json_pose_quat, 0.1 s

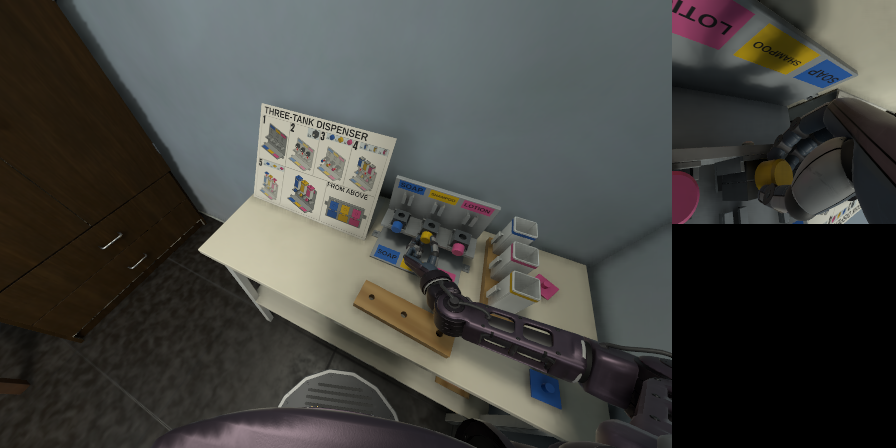R 488 -179 105, 96 -22 18, 29 65 -70, 18, tips 12 22 104, 21 52 105, 5 54 106, -8 37 46, -18 36 42. Base. Head 7 52. Camera 125 6 610, 61 7 -79, 12 -99 0
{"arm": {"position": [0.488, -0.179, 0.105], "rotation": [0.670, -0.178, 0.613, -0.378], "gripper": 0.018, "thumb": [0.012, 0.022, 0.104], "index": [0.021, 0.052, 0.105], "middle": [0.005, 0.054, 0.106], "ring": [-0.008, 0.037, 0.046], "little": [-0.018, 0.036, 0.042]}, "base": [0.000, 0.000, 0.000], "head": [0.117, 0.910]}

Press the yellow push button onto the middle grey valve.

{"arm": {"position": [0.487, -0.179, 0.104], "rotation": [0.671, -0.178, 0.612, -0.378], "gripper": 0.004, "thumb": [0.012, 0.034, 0.101], "index": [0.019, 0.048, 0.104], "middle": [0.005, 0.047, 0.103], "ring": [-0.008, 0.036, 0.047], "little": [-0.019, 0.036, 0.043]}}
